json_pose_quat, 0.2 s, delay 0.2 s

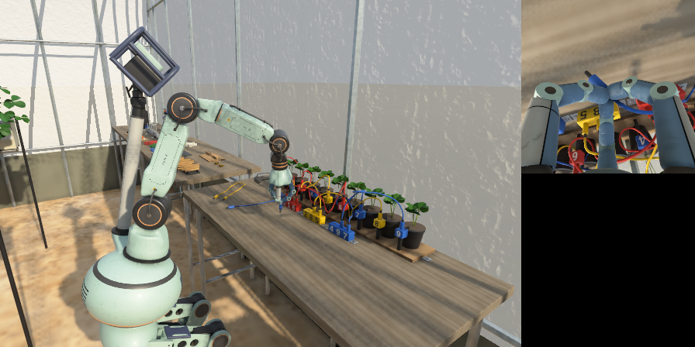R 428 -150 89, 12 8 -99, 71 69 14, 1, tips 0 -8 130, 9 2 134, -9 2 134. Base. Camera -234 -1080 561, 50 81 -30, 85 -52 -1
{"arm": {"position": [0.428, -0.150, 0.089], "rotation": [0.037, 0.389, 0.918, 0.061], "gripper": 0.001, "thumb": [0.000, -0.008, 0.130], "index": [0.009, 0.002, 0.134], "middle": [-0.009, 0.002, 0.134]}, "base": [0.000, 0.000, 0.000]}

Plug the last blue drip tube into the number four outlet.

{"arm": {"position": [0.456, -0.238, 0.103], "rotation": [0.097, 0.404, 0.886, 0.206], "gripper": 0.006, "thumb": [0.000, 0.003, 0.122], "index": [-0.013, -0.008, 0.114], "middle": [0.014, -0.008, 0.114]}}
